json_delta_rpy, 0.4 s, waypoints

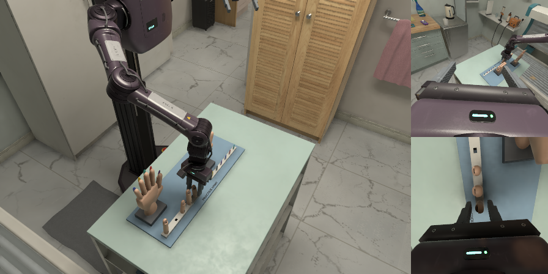R 548 -380 67, -1 -18 -98, -100 3 0, 37. L 416 217 518, 64 -64 -41, -69 -72 5, 110. Base. Camera 968 -987 1107, -36 60 -71, 86 52 0

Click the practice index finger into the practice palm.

{"right": {"position": {"x": 0.2, "y": -0.6, "z": -1.6}, "rotation": {"roll": 0.0, "pitch": -0.1, "yaw": 0.0}, "grip": 0.00}, "left": {"position": {"x": -0.6, "y": 0.1, "z": 0.2}}, "base": {"forward": 0.0, "left": 0.1, "turn_left": 0.0}}
